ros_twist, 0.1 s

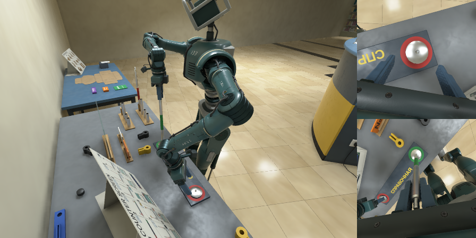R 305 135 334, -1 0 -100, -31 -95 0, 16. L 206 485 76, -44 7 -90, 17 99 0, 82. Base. Camera 308 999 721, -10 -85 -52, -99 11 0

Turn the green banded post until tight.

right_twist: {linear: {x: 0.006, y: 0.000, z: 0.000}, angular: {x: -0.03, y: 0.01, z: -1.99}}
right_gripper: {position: 0.011}
left_twist: {linear: {x: 0.000, y: 0.000, z: 0.000}, angular: {x: 0.00, y: 0.00, z: 0.00}}
left_gripper: {position: 0.082}
cmd_vel: {linear: {x: 0.000, y: 0.000}, angular: {z: 0.00}}
